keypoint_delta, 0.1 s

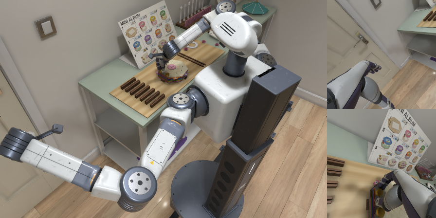R -2 857 1135, 1 100 0, -36 0 93, 27, tips 15 25 124, 23 67 125, 6 68 125, -10 40 65, -22 39 60. L -410 702 449, 0 100 0, 58 0 -81, 96, tips 15 12 123, 21 -106 124, 4 -106 125, -13 -107 122, -28 -104 102. Base. Camera 925, 1 72 69, 100 -1 0

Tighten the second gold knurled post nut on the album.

R500500501516500514484500481t500499500i500500500m500501500r500500501l500500499 L500500500500500500500500500 B500500500
